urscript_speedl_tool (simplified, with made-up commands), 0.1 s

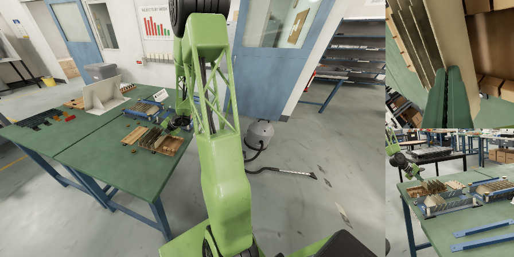R -204 550 664, -62 75 24, 70 66 -27, 1. Base. Camera 628, 0 60 80, 100 0 0

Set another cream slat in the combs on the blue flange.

speedl(in_tool([0.090, -0.118, -0.098, -0.15, 0.01, -0.02]), a=5)
rq_move(255)
set_base([0.000, 0.000, 0.00])
